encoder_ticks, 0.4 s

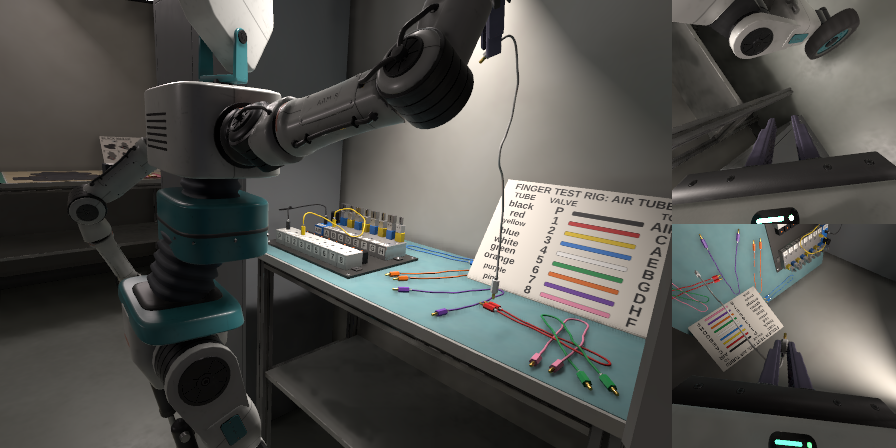R joints 144 77 -81 89 113 -98 57, 416 -399 1382, 70 38 -60, 21 71 68, 12. L joints -52 17 11 73 113 -27 -31, 64 372 513, 49 -19 -85, -77 36 -52, 30. Torso joints 376. Base. Camera -250 -860 1207, 58 78 -21, 81 -59 5
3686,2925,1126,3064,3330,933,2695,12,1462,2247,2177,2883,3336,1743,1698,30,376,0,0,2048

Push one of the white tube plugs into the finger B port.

3686,2925,1126,3064,3329,933,2695,0,1462,2246,2177,2883,3336,1743,1697,30,376,0,0,2048
